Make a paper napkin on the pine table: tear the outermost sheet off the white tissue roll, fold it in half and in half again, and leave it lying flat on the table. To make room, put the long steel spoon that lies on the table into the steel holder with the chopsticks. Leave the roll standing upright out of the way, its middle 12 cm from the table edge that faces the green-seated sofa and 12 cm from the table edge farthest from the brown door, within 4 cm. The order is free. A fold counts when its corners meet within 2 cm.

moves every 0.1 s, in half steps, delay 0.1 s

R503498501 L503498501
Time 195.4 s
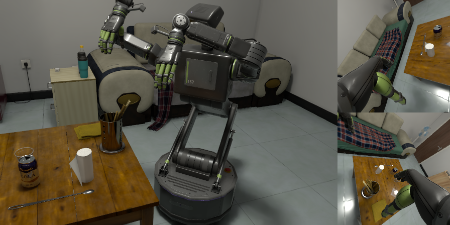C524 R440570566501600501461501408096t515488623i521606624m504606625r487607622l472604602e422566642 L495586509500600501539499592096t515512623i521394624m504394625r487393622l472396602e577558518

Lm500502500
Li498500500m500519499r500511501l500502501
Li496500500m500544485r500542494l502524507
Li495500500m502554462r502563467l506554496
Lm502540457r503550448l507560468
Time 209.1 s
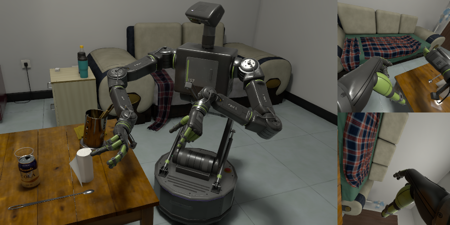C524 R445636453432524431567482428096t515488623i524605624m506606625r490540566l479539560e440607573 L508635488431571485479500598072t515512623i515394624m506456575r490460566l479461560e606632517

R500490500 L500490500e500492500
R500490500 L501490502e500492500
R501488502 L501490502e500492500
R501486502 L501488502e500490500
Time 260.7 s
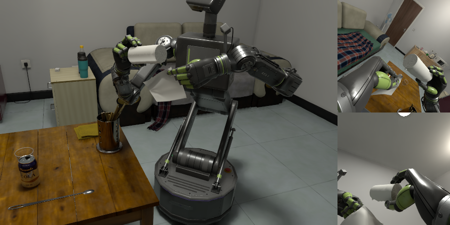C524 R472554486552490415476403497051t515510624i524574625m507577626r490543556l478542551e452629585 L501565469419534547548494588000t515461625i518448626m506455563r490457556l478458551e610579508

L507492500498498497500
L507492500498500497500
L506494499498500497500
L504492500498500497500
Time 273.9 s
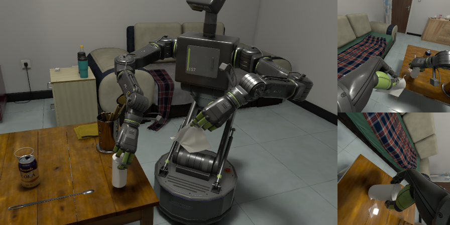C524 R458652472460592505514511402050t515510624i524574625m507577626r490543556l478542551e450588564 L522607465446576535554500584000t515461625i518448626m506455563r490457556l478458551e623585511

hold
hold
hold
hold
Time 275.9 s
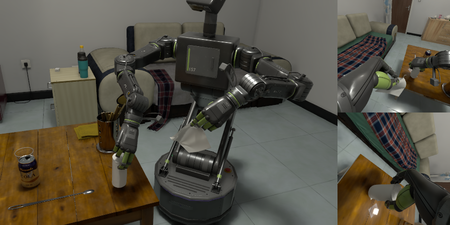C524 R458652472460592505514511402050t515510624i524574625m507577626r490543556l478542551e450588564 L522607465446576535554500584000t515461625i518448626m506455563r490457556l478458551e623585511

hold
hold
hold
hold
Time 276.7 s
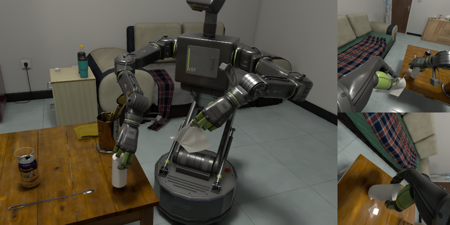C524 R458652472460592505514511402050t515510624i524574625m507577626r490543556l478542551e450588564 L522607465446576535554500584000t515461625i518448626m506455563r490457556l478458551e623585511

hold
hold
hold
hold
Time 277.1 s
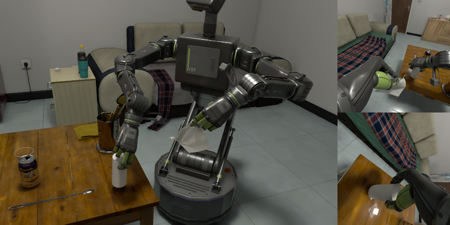C524 R458652472460592505514511402050t515510624i524574625m507577626r490543556l478542551e450588564 L522607465446576535554500584000t515461625i518448626m506455563r490457556l478458551e623585511

hold
R501498502
R502500499499500498500
R502502496496500498500
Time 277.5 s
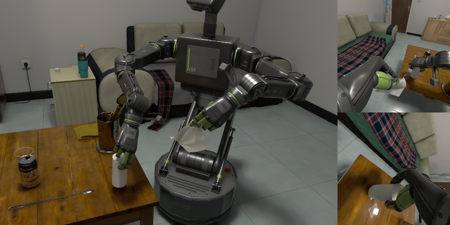C524 R459652472460592505514511402050t515510624i524574625m507577626r490543556l478542551e450588564 L522607465446576535554500584000t515461625i518448626m506455563r490457556l478458551e623585511

R502504496496500498500
R502504496498500497500
R501504494498500497500
R503504493496500498500
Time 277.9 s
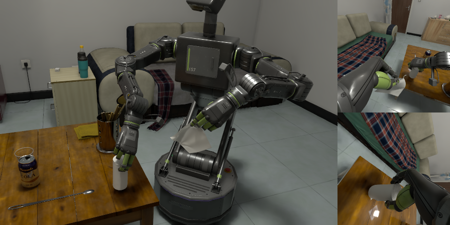C524 R459653470462593503514509401050t515510624i524574625m507577626r490543556l478542551e451589563 L522607465446576535554500584000t515461625i518448626m506455563r490457556l478458551e623585511

R504504495496500498500
R502502496496500498500
R502504496496500498500
R502506499
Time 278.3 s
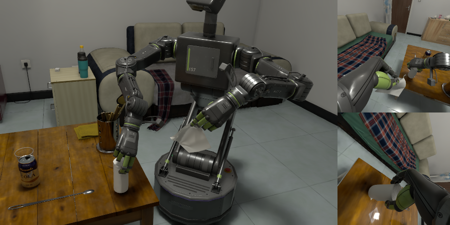C524 R460654468464593501514506401050t515510624i524574625m507577626r490543556l478542551e452590563 L522607465446576535554500584000t515461625i518448626m506455563r490457556l478458551e623585511

R501506502499500498500
R499506503
R499506503
R499506503
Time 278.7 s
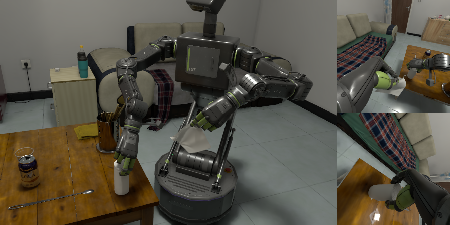C524 R460656468465594500514506401050t515510624i524574625m507577626r490543556l478542551e452592563 L522607465446576535554500584000t515461625i518448626m506455563r490457556l478458551e623585511

R498506501
R498506501
R502496503
hold
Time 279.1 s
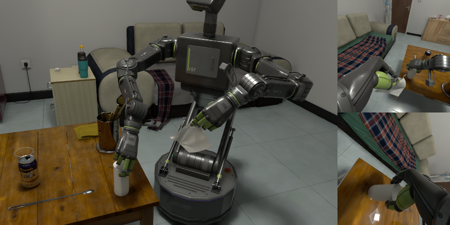C524 R460657468465594500514505401050t514510624i524574625m507577626r490543556l478542551e453592563 L522607465446576535554500584000t515461625i518448626m506455563r490457556l478458551e623585511

R498498501
hold
hold
hold
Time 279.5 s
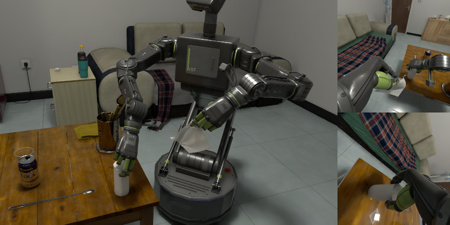C524 R460657468465594500514506401050t515510624i524574625m507577626r490543556l478542551e452592563 L522607465446576535554500584000t515461625i518448626m506455563r490457556l478458551e623585511

hold
hold
hold
hold
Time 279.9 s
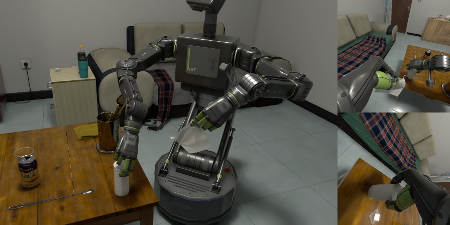C524 R460657468465594500514506401050t515510624i524574625m507577626r490543556l478542551e452592563 L522607465446576535554500584000t515461625i518448626m506455563r490457556l478458551e623585511

hold
hold
hold
hold
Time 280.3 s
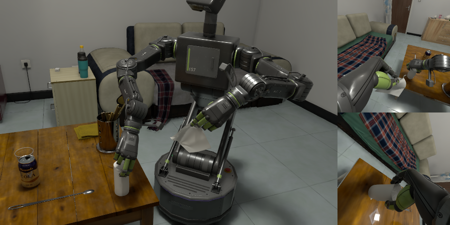C524 R460657468465594500514506401050t515510624i524574625m507577626r490543556l478542551e452592563 L522607465446576535554500584000t515461625i518448626m506455563r490457556l478458551e623585511

hold
hold
hold
hold
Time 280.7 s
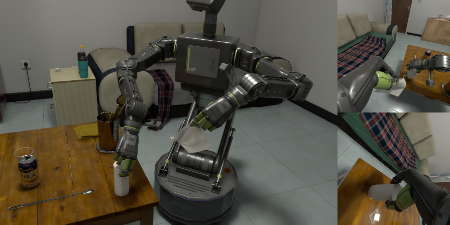C524 R460657468465594500514506401050t515510624i524574625m507577626r490543556l478542551e452592563 L522607465446576535554500584000t515461625i518448626m506455563r490457556l478458551e623585511

hold
hold
hold
hold
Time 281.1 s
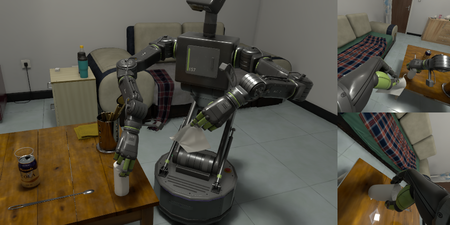C524 R460657468465594500514506401050t515510624i524574625m507577626r490543556l478542551e452592563 L522607465446576535554500584000t515461625i518448626m506455563r490457556l478458551e623585511

hold
hold
hold
hold
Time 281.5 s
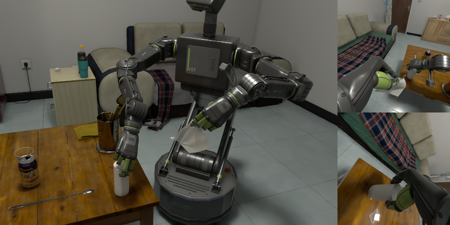C524 R460657468465594500514506401050t515510624i524574625m507577626r490543556l478542551e452592563 L522607465446576535554500584000t515461625i518448626m506455563r490457556l478458551e623585511

hold
hold
hold
hold
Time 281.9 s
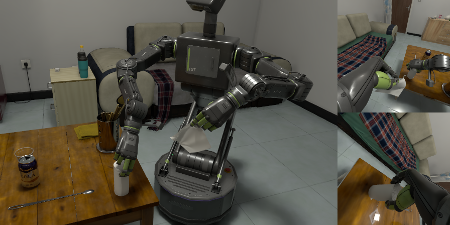C524 R460657468465594500514506401050t515510624i524574625m507577626r490543556l478542551e452592563 L522607465446576535554500584000t515461625i518448626m506455563r490457556l478458551e623585511

hold
hold
hold
hold
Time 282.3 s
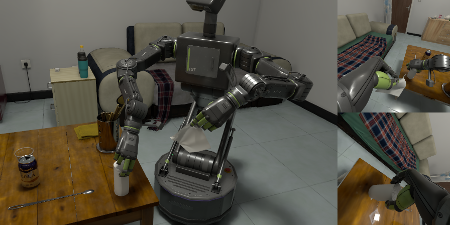C524 R460657468465594500514506401050t515510624i524574625m507577626r490543556l478542551e452592563 L522607465446576535554500584000t515461625i518448626m506455563r490457556l478458551e623585511

hold
hold
hold
hold
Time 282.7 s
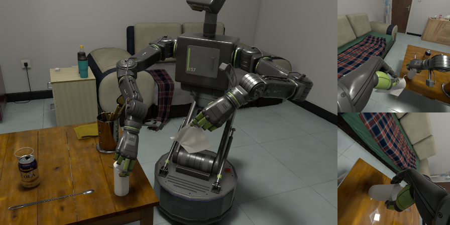C524 R460657468465594500514506401050t515510624i524574625m507577626r490543556l478542551e452592563 L522607465446576535554500584000t515461625i518448626m506455563r490457556l478458551e623585511

hold
hold
Rt501512500i500498500m500496499r500499502l501499501
Rt500500501i500510501m500507500r500499503l501498505
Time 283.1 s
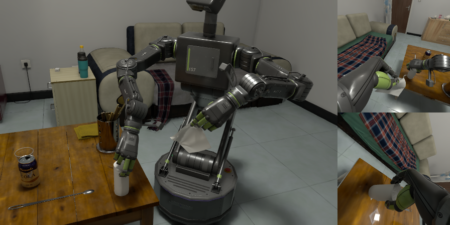C524 R460657468465594500514506401050t515510624i524574625m507577626r490543556l478542551e452592563 L522607465446576535554500584000t515461625i518448626m506455563r490457556l478458551e623585511

Rt500491500i500518500m500516500r500498508
Rt500488500i500519500m500516500r500499505
Ri500511499l500500502
Rm500503500r500500502l500500502
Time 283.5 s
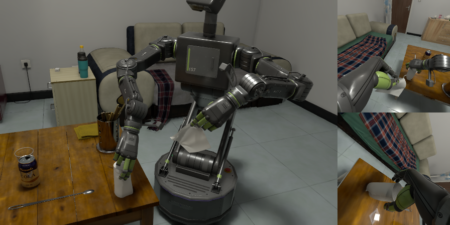C524 R460657468465594500514506401076t515502625i524593626m507593626r490541562l479540556e452592563 L522607465446576535554500584000t515461625i518448626m506455563r490457556l478458551e623585511

hold
Rr500500502l500500502
Rr500500502
hold
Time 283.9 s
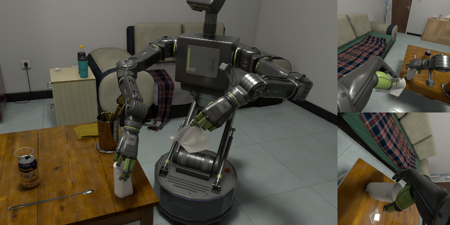C524 R460657468465594500514506401080t515499625i524594625m507594626r490541565l478540558e452592563 L522607465446576535554500584000t515461625i518448626m506455563r490457556l478458551e623585511

Rl500499501
hold
hold
hold
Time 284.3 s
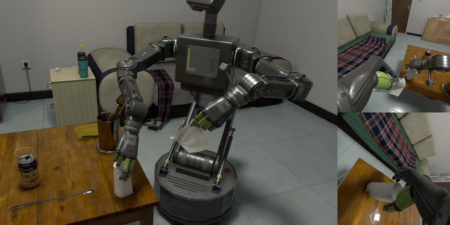C524 R460657468465594500514506401080t515499625i524594625m507594626r490541566l478539560e452592563 L522607465446576535554500584000t515461625i518448626m506455563r490457556l478458551e623585511

R499492503
R499484503
R499470503
R499458503
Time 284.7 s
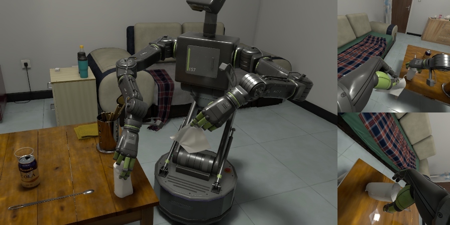C524 R460655468465594500514506401080t515499625i524594625m507594626r490541566l478539560e452592563 L522607465446576535554500584000t515461625i518448626m506455563r490457556l478458551e623585511

R499452506499502498500
R498452513499506498500
R499460522495514496500
R499474529491520494500
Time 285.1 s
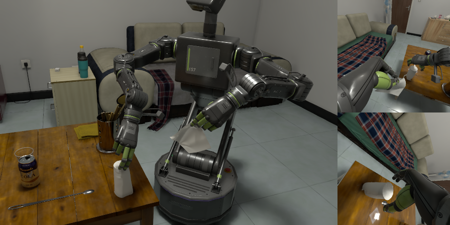C524 R460646470466594500511504401080t515499625i524594625m507594626r490541566l478539560e449587564 L522607465446576535554500584000t515461625i518448626m506455563r490457556l478458551e623585511

R495486538490526492500
R495494545489530490500e467498527
R497500549488532489500e469502529
R497500549488532489500e471508530
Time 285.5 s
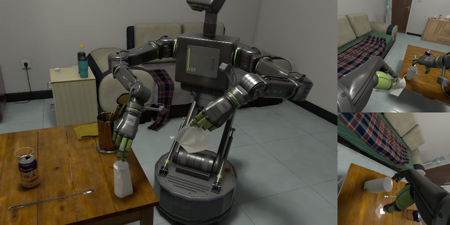C524 R460643478472596499491496401080t515499625i524594625m507594626r490541566l478539560e442586570 L522607465446576535554500584000t515461625i518448626m506455563r490457556l478458551e623585511

R497500549488532489500e475512527
R496498550486532490500e476510526
R497498549488532489500
R497498549488532489500
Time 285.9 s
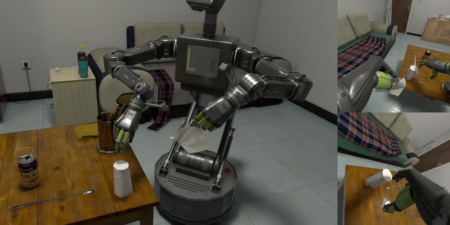C524 R460644488479598495466488407080t515499625i524594625m507594626r490541566l478539560e436588577 L522607465446576535554500584000t515461625i518448626m506455563r490457556l478458551e623585511

R497500549489532490500
R497500549489532490500
R497498544489530490500
R498500539490526492500
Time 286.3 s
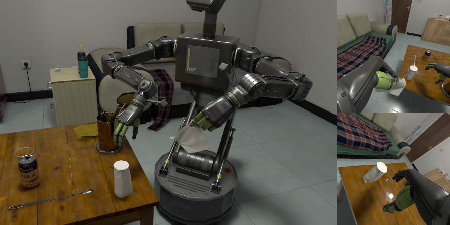C524 R459644498485598490444484419080t515499625i524594625m507594626r490541566l478539560e432591582 L522607465446576535554500584000t515461625i518448626m506455563r490457556l478458551e623585511

R499500529494518494500
R500498519497512495500
hold
R499498503500502500500
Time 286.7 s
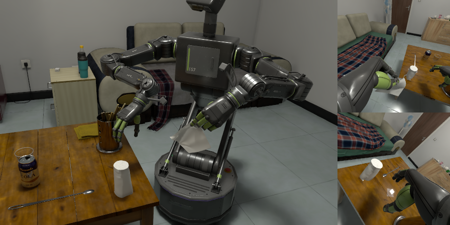C524 R459644504489599487433483428080t515499625i524594625m507594626r490541566l478539560e430593585 L522607465446576535554500584000t515461625i518448626m506455563r490457556l478458551e623585511

R501498502
hold
hold
hold
